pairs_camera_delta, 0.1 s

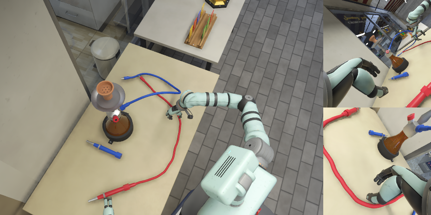R 77 56 1551, 20 46 87, -98 7 19, 34, tips 13 16 104, 18 63 105, 3 63 105. L -220 426 1204, -11 -10 99, 22 97 12, 39, tips 12 -14 104, 18 -65 105, 3 -65 105. Base. Camera 2260, 0 -46 -89

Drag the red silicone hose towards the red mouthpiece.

R: position x=+22 y=+1 z=+25 rotation rx=+0.2 ry=-8.7 rz=+0.1 grip=-1 thumb thumb_x=+0 thumb_y=+0 thumb_z=+0 | L: position x=+1 y=+0 z=-8 rotation rx=+0.6 ry=-1.5 rz=+0.8 grip=-1 thumb thumb_x=+0 thumb_y=+0 thumb_z=+0 index index_x=+0 index_y=+0 index_z=+0 middle middle_x=+0 middle_y=+0 middle_z=+0 | base forward=+0 left=+0 turn_left=+0.0
